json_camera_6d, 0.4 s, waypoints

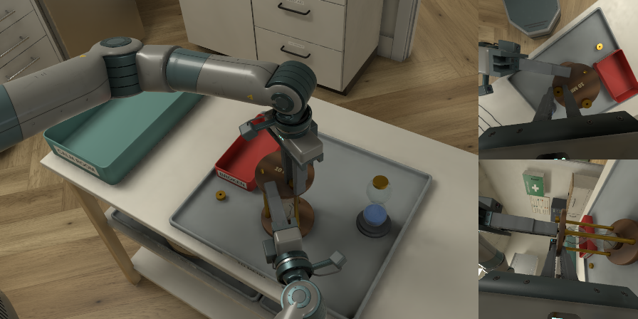R 67 65 1033, -18 -74 65, 11 64 76, 10. L 115 48 1013, 11 65 76, -48 -63 61, 23. Base. Camera 1015, -11 -64 -76
{"right": {"position": [0.067, 0.065, 1.033], "rotation": [0.977, -0.210, 0.037, 0.110, 0.644, 0.757], "gripper": 0.010}, "left": {"position": [0.115, 0.048, 1.013], "rotation": [-0.869, 0.431, -0.241, -0.481, -0.630, 0.609], "gripper": 0.023}, "base": [0.000, 0.000, 0.000]}

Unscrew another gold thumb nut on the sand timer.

{"right": {"position": [0.067, 0.067, 1.034], "rotation": [0.978, -0.208, 0.035, 0.110, 0.645, 0.756], "gripper": 0.000}, "left": {"position": [0.115, 0.047, 1.014], "rotation": [0.044, 0.755, -0.655, -0.992, 0.108, 0.058], "gripper": 0.016}, "base": [0.000, 0.000, 0.000]}
